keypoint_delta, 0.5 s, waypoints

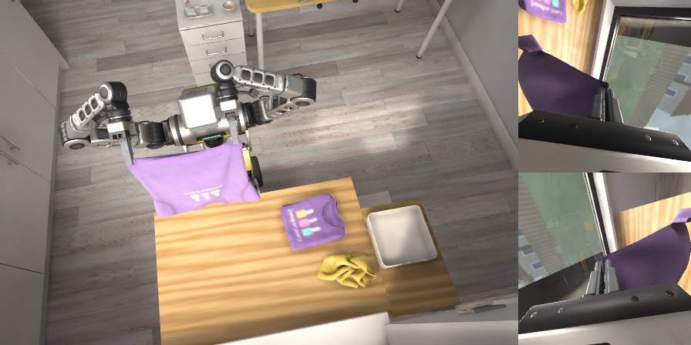R -430 949 462, 16 54 -83, -10 84 53, 5. L -111 948 526, 16 53 -83, 9 -85 -52, 4. Base. Camera 1459, -4 91 40, 100 4 0

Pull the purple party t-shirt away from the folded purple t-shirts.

R494489536501495497500503502 L496489534498504502498496497 B500500500
